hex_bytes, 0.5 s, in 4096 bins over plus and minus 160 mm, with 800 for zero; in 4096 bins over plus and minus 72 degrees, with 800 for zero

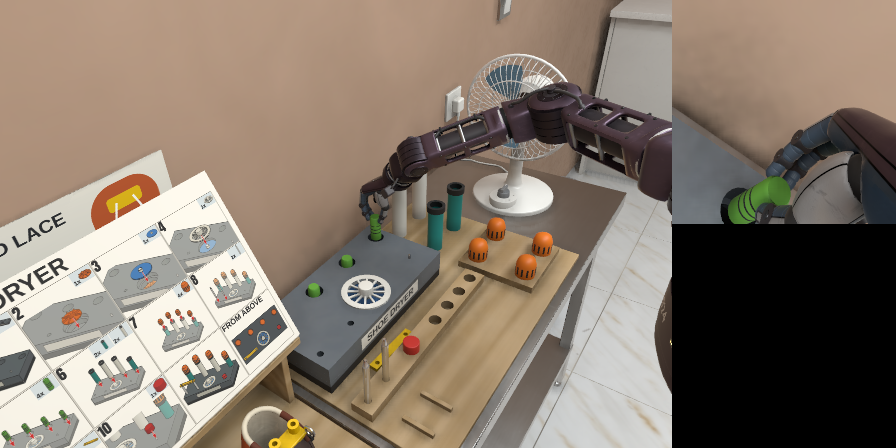R 36 660 968, -1 100 0, -72 -1 69, 17, tips 13 24 104, 20 54 105, 5 54 105, -8 36 47, -18 35 43. Base. Camera 794, -4 57 82, 100 8 0

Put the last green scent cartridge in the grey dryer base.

7FC7EE99C7FA804800F77800800800800800800800800800800800800800800800800800800
